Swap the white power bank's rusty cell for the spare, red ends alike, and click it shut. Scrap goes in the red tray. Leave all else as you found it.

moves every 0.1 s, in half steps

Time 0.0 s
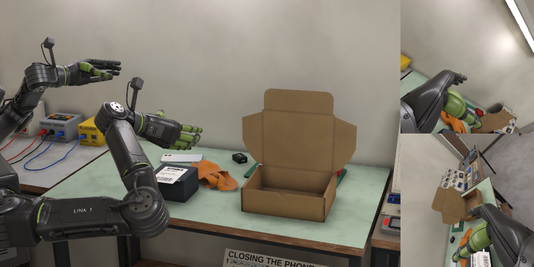C519 R483633644533520592584538462096t515488623i521606624m504606625r487607622l472604602e467650548 L431608704599513493493505400096t515512623i521394624m504394625r487393622l472396602e347650730

R499498498t500501500i500499500m500499500r500499500l500499500 L499498498t500499500i500501500m500501500r500501500l500501500
R499498496500498497500t500512501i500488501m500488500r500488500l500491505 Lt500489501i500512501m500512500r500512500l500509505
R500500493502494496500t500512501i500486501l500492504 Lt500488501i500514501r500512500l500508504
R503504488504484492500t500514501i500487500m500488500r500489500 Lt500486501i500513500m500512500r500512500
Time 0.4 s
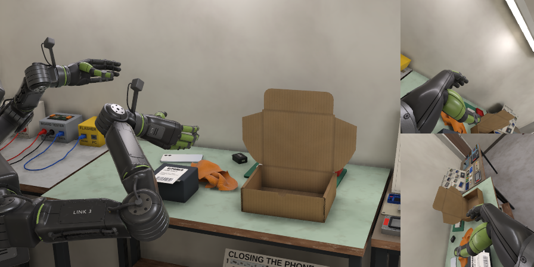C519 R483633643530518594586537465079t515499624i521593625m504595625r487596622l472596607e466651547 L431608704599513493493505400080t515501624i521407625m504405625r487404622l472404607e347650730

R506506484507474485500t500513500i500488500m500488500r500488500l501489503 Lt500487500i500512500m500512500r500512500l501511503
R504502482515462480500t500512500i500489500m500488500r500488500l500489502 Lt500488500i500511500m500512500r500512500l500511502
R500494486524452475500t500505500i500495500m500494500r500490500l500495501 Lt500495500i500505500m500506500r500505500l500505501
R487482489533446477500t500504500i500497500m500495500 Lt500496500i500503500m500505500r500505500
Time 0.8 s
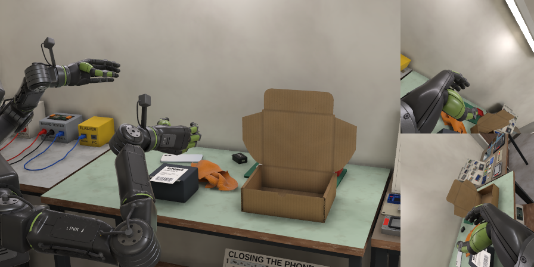C519 R482632641502503600597525497057t515511624i521582625m504584625r488582622l473585610e463660530 L431608704599513493493505400057t515489624i521418625m504416625r488416622l473415610e347650730

R474470491539442479500t500506500i500496500m500498500r500498500l500499499 Lt500493500i500504500m500502500l500501499
R465462488544444483500t501523497i500488499m500494499 L497498500t501476497i500513499m500506499
R458460486544446486500t500509499i500495499m500496499 Lt500491499i500505499m500504499
R461462484538456488500t500494500i500504500m500500501e484482467 Lt500507500i500496500m500499500
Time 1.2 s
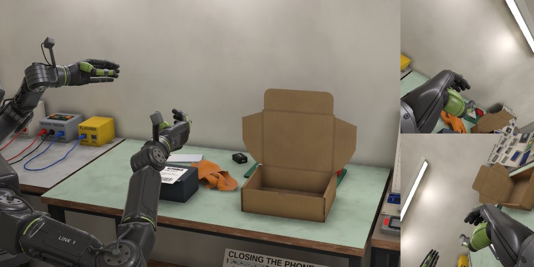C519 R473624638462475589591508541036t515525623i521574625m504578625r488581622l473583609e457666519 L431608704599513493493505400035t516475623i521427625m504422625r488419622l473417609e347650730

R468468483529470492500m500502501e487458472 Lm500498501
R477476485523480494500e489444478 Le502500499
R480480485518482494500e491448487
R480480485518482494500e493464490
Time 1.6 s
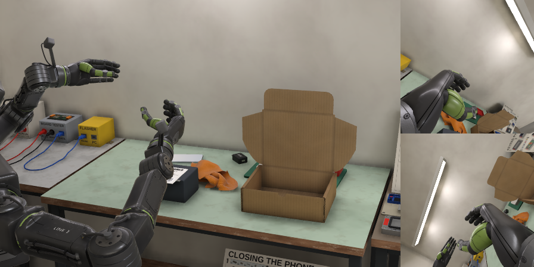C519 R468619635447464577583495555051t515514624i521580625m504580626r488581622l473583609e454656514 L431608704599513493493505400052t515487624i521420625m504420626r488419622l473417609e347650730

R480486472525474497500t500499500e495484493 L500498497501500502500
R487490450538466505500 L504500495504502502500
R495492437546462516500 L511504487506506505500
R505490438548466529500 L519510482511508512500
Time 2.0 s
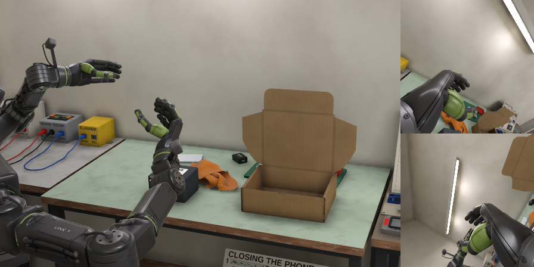C519 R466616623436441549569483570052t515513624i521580625m504580626r488581622l473583609e454656513 L433609702598516491490508401052t515487624i521420625m504420626r488419622l473417609e348650730

R515486442546470541500 L527514473516512516500
R526486447545476546500 L533518467522516516500
R534488451542482551500 L539522458527520520500
R539490452540488555500e502516506 L544528449533522526500e527488493
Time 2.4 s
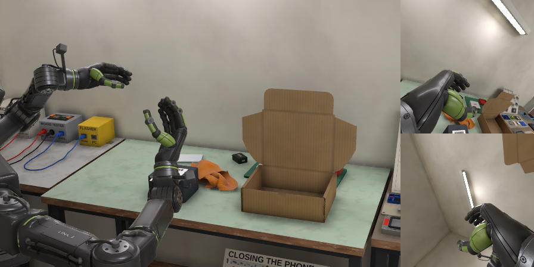C519 R473612611458411516564483575052t515513624i521580625m504580626r488581622l473583609e454662515 L441614694593533484475523406052t515487624i521420625m504420626r488419622l473417609e352649729

R548494453534494557500 L545530443536526526500
R556500458525498559500 L544532441536526526500
R563506460519502560500 L541536441537528525500
R565514461514506561500 L540536439539528524500
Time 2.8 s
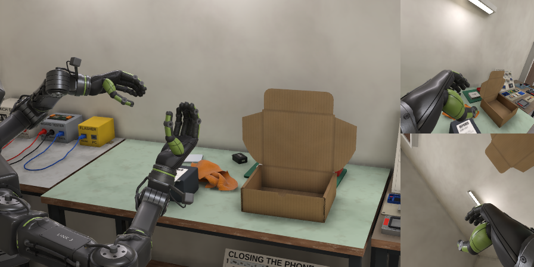C519 R485612602494400500568496573052t515513624i521580625m504580626r488581622l473583609e453664513 L450622683582553479455539420052t515487624i521420625m504420626r488419622l473417609e360646726

R564520462509508560500 L537536442540528521500e531484485
R564526462506510560500 L534538441541530520500
R562534463504510561500 L530538442540530518500
R559542465504508561500 L528538443540530518500
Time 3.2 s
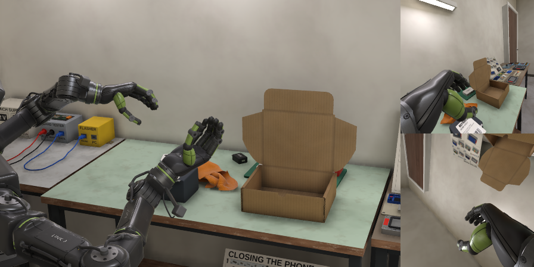C519 R503620592543410492568527568052t515513624i521580625m504580626r488581622l473583609e450662509 L458632669566573483431552450052t515487624i521420625m504420626r488419622l473417609e367643722

R553548467503508562500 L526540444540530515500
R548552468501508560500 L525540445540530515500
R541558471501506560500 L522540445541532513500
R533564471501506563500 L520540446543532511500e530484476
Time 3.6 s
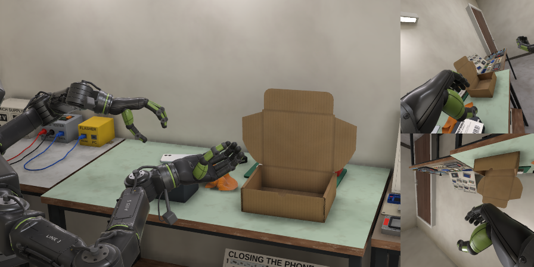C519 R515634585577438488554554565052t515513624i521580625m504580626r488581622l473583609e448660506 L464642657555583493417554485052t515487624i521420625m504420626r488419622l473417609e375641718

R526566474502504565500 L518540450541532510500
R520566476504502564500 L517540451541532510500
R507568483504500564500 L515540452540532508500
R491570491505496565500e494484495 L515540452540534508500e518496487
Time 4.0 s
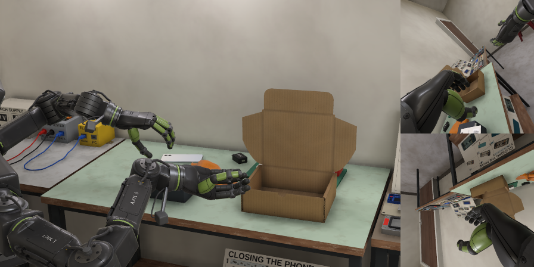C519 R519651580597480486524572565052t515513624i521580625m504580626r488581622l473583609e446658504 L468651646549587508414546521052t515487624i521420625m504420626r488419622l473417609e382638712

R476566500507492564500 L515540455541534505500e528486470
R464558504507488564500 L513540456542532504500e530488469
R457552506512486565500 L513540456541534503500
R459542505517488569500 L513542459540534504500
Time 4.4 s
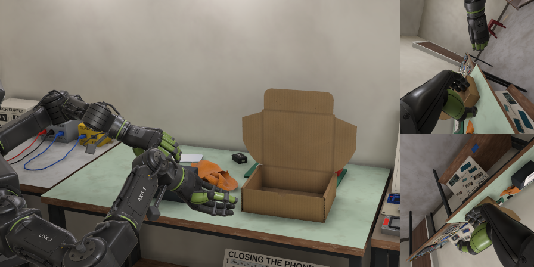C519 R512665580596528495484568571052t515513624i521580625m504580626r488581622l473583609e445655503 L471661637550584523422531554052t515487624i521420625m504420626r488419622l473417609e388636706

R465526503524488571500 L512538462540534501500
R470516499530490569500 L512536465540534501500
R480510492535494566500 L510534469536530502500
R490508485537498562500 L506530474532526500500
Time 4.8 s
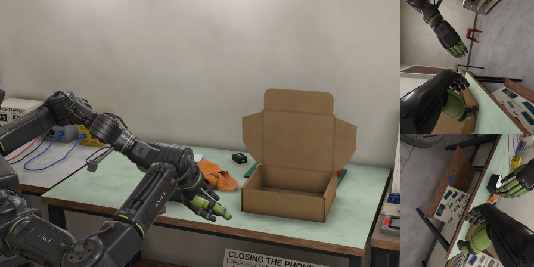C519 R506671580570570512453534581052t515513624i521580625m504580626r488581622l473583609e445655503 L475668630555576533437511577052t515487624i521420625m504420626r488419622l473417609e393635699

R497504485536500553500 L504524478525524497500
R501504487529502541500 L503516483519518499500
R502502489521502529500 L503512490513512501500
R501500492513502518500 L501506494509508499500
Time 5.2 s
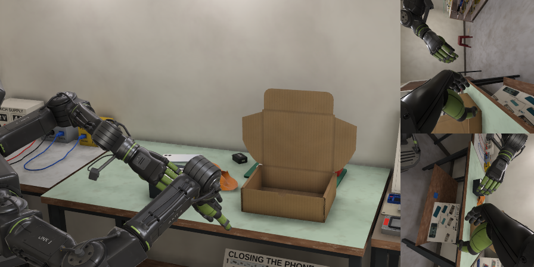C519 R506672578550583526448505586052t515513624i521580625m504580626r488581622l473583609e444656502 L476672627560572536447501585052t515487624i521420625m504420626r488419622l473417609e395635695

R500500497507500510500 L499502498
R497498500502500503500 L497498500502502499500
hold
hold
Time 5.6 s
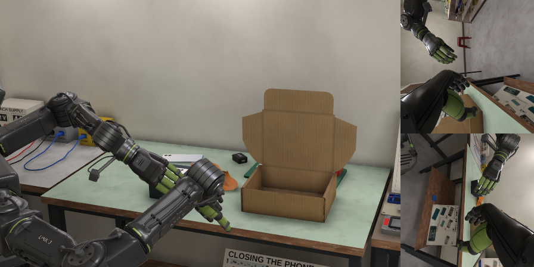C519 R506672577547584528449500586052t515513624i521580625m504580626r488581622l473583609e444656502 L476672627561570537449500586052t515487624i521420625m504420626r488419622l473417609e396635695

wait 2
R497498502
R495496503 L496496501
L494496502
hold
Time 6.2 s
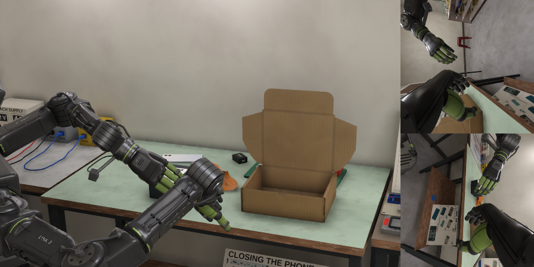C519 R506672577547584528449500586052t515513624i521580625m504580626r488581622l473583609e444656502 L476672627561570536449500586052t515487624i521420625m504420626r488419622l473417609e395635695

hold
hold
B501498502
B505492509
B510483518
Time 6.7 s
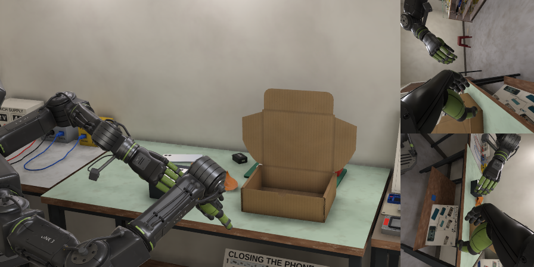C519 R506672579547584529448500585052t515513624i521580625m504580626r488581622l473583609e447656503 L476672628561570537448500585052t515487624i521420625m504420626r488419622l473417609e396635695

B515475527
B520467535
L503500500 B524460543
B528455549
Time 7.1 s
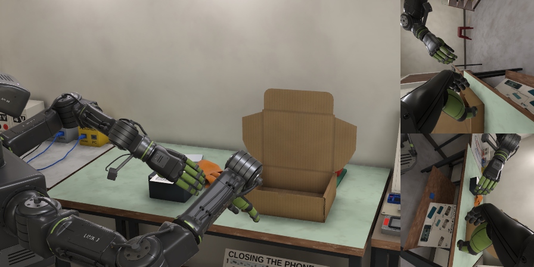C519 R525672588543584534438500578052t515513624i521580625m504580626r488581622l473583609e470656505 L489672634556570544438500578052t515487624i521420625m504420626r488419622l473417609e400635691

B531451554
B534447558
B536444562
B538442564
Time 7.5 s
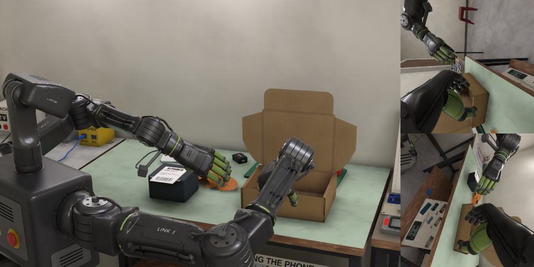C519 R550672608536584541425500566052t515513624i521580625m504580626r488581622l473583609e509656516 L506672646547570553425500566052t515487624i521420625m504420626r488419622l473417609e408635687

R498498501 B538442564
B537443563
B535445562
B533447558
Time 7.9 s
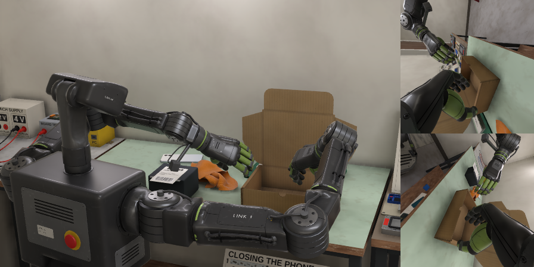C519 R571672633527584547414500551052t515513624i521580625m504580626r488581622l473583609e549656535 L522672663536570561414500551052t515487624i521420625m504420626r488419622l473417609e417635684

B531451553
B528456547
B523463541
B518470534
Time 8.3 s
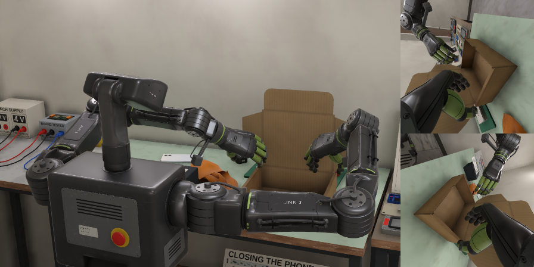C519 R584673654521584550408500538052t515513624i521580625m504580626r488581622l473583609e577656555 L531673676527571565408500539052t515487624i521420625m504420626r488419622l473417609e424635683

B514477526
B509485517
B504493507
hold
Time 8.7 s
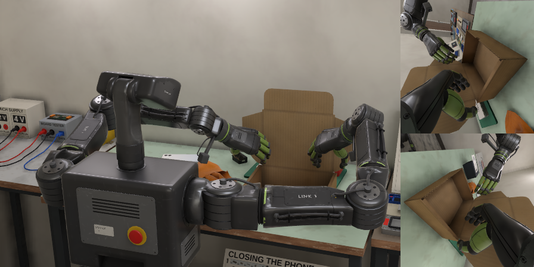C519 R587672661519584551406500535052t515513624i521580625m504580626r488581622l473583609e587656563 L533672680524571567406500535052t515487624i521420625m504420626r488419622l473417609e427635683

hold
hold
hold
R500512497t500504500i500496500m500496499r500496500l500496500 L503512498t500495500i500503500m500504500r500504500l500504500
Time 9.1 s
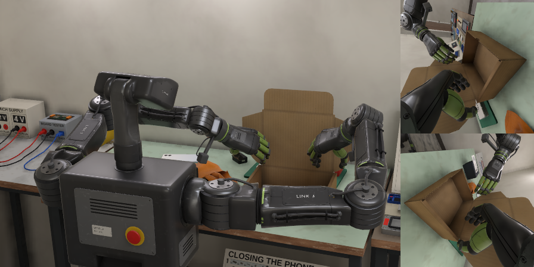C519 R587672660519584551406500535052t515513624i521580625m504580626r488581622l473583609e586656563 L533672680525570567406500535052t515487624i521420625m504420626r488419622l473417609e427635683

R501526494t500505500i500495500m500494499r500495500l500494500 L502524496t500494500i500505500m500505500r500505500l500506500
R501544492500502500500t500505500i500495500m500495500r500495500l500494500 L503540493t500494500i500505500m500505500r500505500l500506500
R500556490t500504500i500495500m500496500r500495500l500494500 L503552493t500496500i500505500m500506500r500505500l500506500
R500558493t500504500i500495500m500496500r500495500 L501554494500502500500t500496500i500505500r500505500
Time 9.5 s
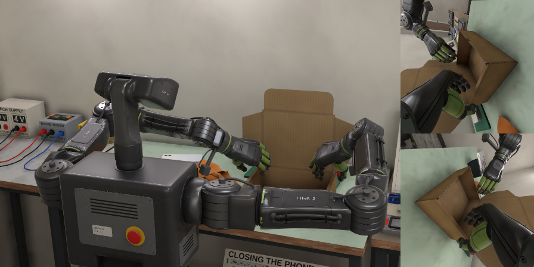C519 R588683659519584551406500535039t515519624i521573625m504574625r488574622l473575609e586658559 L534682679525571567406500535038t515480624i521426625m504427626r488426622l473425609e429640684

R499552496i500495500m500495500r500495500l500495500 L500548497i500505500m500506500r500505500l500505500
R497538500t500504500i500496500m500495500r500495500l500495500 L499536498t500497500i500505500m500506500r500505500l500505500
R497526500t500504500i500496500m500496500r500495500l500495500 L498524497t500496500i500505500m500506500r500505500l500505500
R497518500t500504500i500496500m500495500r500495500l500495500 L496516498i500505500m500506500r500505500l500505500
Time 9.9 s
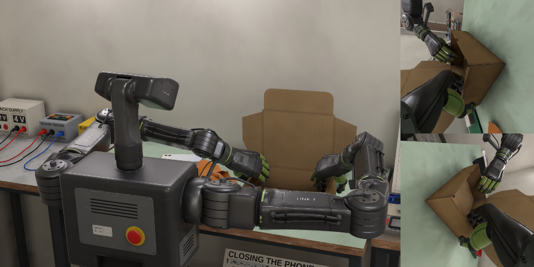C519 R588691659519584551406500535029t515524624i521568625m504568625r488568622l473569609e585659557 L534690679525571566406500535027t516476624i521433625m504434626r488432622l473431609e430645685

R498514497t500504500i500496500m500495500r500495500l500495500 L497514500t499496500i500505500m500506500r500505500l500505500
R498508497t500504500i500496500m500495500r500494500l500495500 Lt499496500i500505500m500506500r500505500l500505500
R497500500t500504500i500495500m500495500r500494500l500495500 L497500500t500496500i500505500m500506500r500505500l500505500
Rt500504500i500495500m500495500r500494500l500495500 Lt500496500i500505500m500506500r500505500l500505500
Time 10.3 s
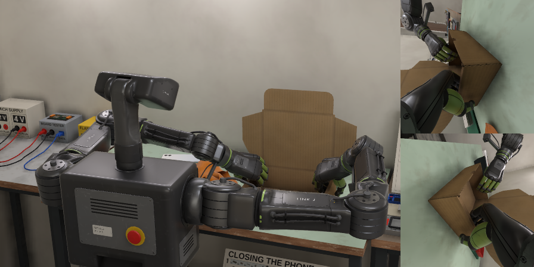C519 R588693658519584551406500535019t516528624i521562625m504561625r488560622l472562609e585659557 L534691679525571566406500535016t515471624i521439625m504442626r488439622l472438609e430647685

Rt499504500i500495500m500495500r500494500l500495500 Lt500495500i500505500m500506499r500505500l500505500
Rt499505500i500495500m500495500r500494500l500495500 Lt500495500i500505500m500504499r500505500l500505500
Rt500505500i500495500m500495500r500499499l500495500 Lt500495500i500505500m500500499r500505500l500505500
Rt500505500i500495500m500501500r500500499l500495500 Lt500495500i500505500r500506500l500505500
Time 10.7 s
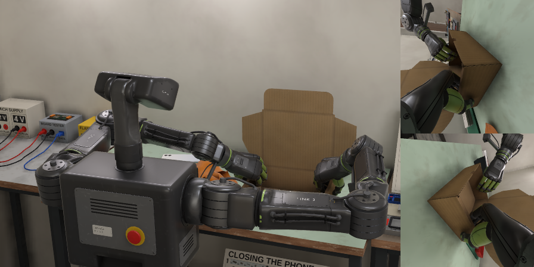C519 R587693659519584551406500535008t515534624i521557626m504557626r487557622l472556609e585659557 L534691679525571566407500536008t515467625i521444626m504443626r487444622l472444609e430647685

Rt500505500i500499500 L497498500t500498499i500502499m500503499r500502500l500505500
Rt500502499i500497499m500497499l500497500 Lt501493498i500504498m500505499r500503499
Rt501507498i500494498m500495499r500498499 Lt501487496i499507497r501504498
R499496498t501512495i499490496m500494498l501499500 L497496500t501485495i499508497m500505498
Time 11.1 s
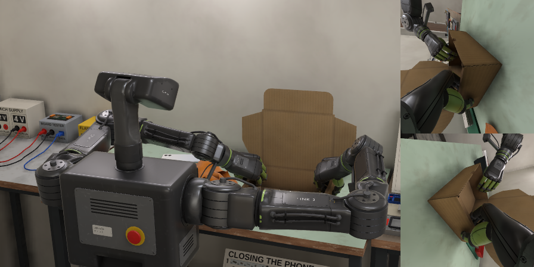C519 R588693659519584551406500535006t515535624i521556626m504557626r487557621l472553609e585659557 L534691679525571566407500536005t515465624i521445625m504445626r487445622l472448609e430647685

R499492498t501513495l501499500 L497492500i499508497m500506498l500501500
R499484498t501514496i499491497m500495498l501498499 L497484500
R499480498 L497480500e500482497
R499478498 L497480500
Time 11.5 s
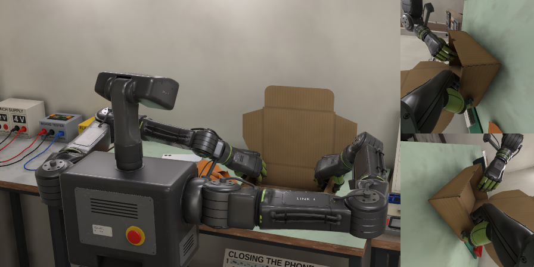C519 R588690658519584551406500535005t515536624i521556626m504556626r487557621l472552609e585659557 L534689679525570566407500536005t515465624i520445625m503445626r488445622l472449609e430645685

R499480498l501499500 L497482500
R499486498 L497486500
R497490500 L496490501
hold
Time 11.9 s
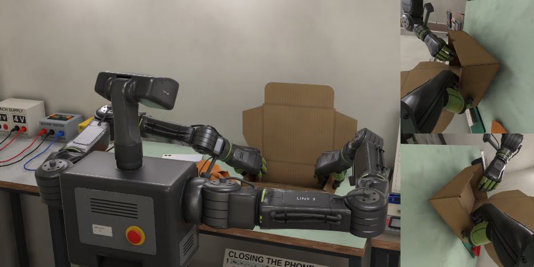C519 R588688659519584551406500535005t515536624i521556626m504557626r487557621l472552609e586659558 L534686679525571566407500536005t515465624i520445625m503445626r488445622l472449609e430643684

L497496500
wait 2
R494472499 L493472500
R490444503 L488444504
R482418506 L481418508
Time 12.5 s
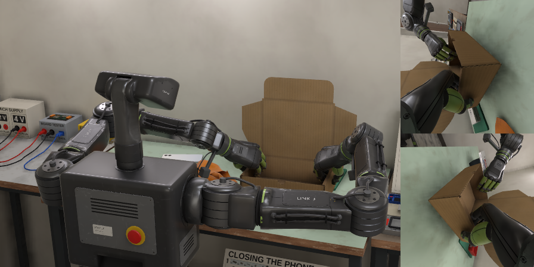C519 R587683659519584551406500535005t515536624i521556626m504557626r487557621l472552609e586658559 L533681679525571566407500536005t515465624i520445625m503445626r488445622l472449609e428640684

R473408510 L472408513
R451416518 L451416521499498498500
R429436528 L428436530e428466502
R414462537e501486539 L412464538
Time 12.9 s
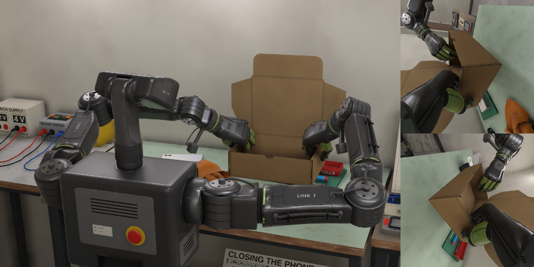C519 R577666663519584551406500535005t515536624i521556626m504557626r487557621l472552609e587656567 L524664684525571566406500535005t515465624i520445625m503445626r488445622l472449609e417631684

R406484540 L404484541
R404496541 L401496541
R404500541 L403498540
R404498541 L401500541
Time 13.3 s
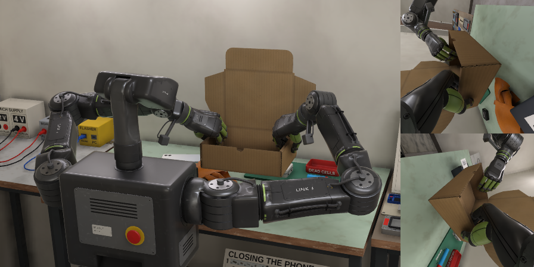C519 R557664673519584551406500535005t515536624i521556626m504557626r487557621l472552609e587654577 L504662693525571566407500535005t515465624i520445625m503445626r488445622l472449609e396633685

R403500540e491488560 L401500541
R403500540t501512495i500490496m501494497r500499500e488484563 L403498543500498500500
R403498540500498500500e484486568 L403498543500496500500
R404500541e478482575 L401498541
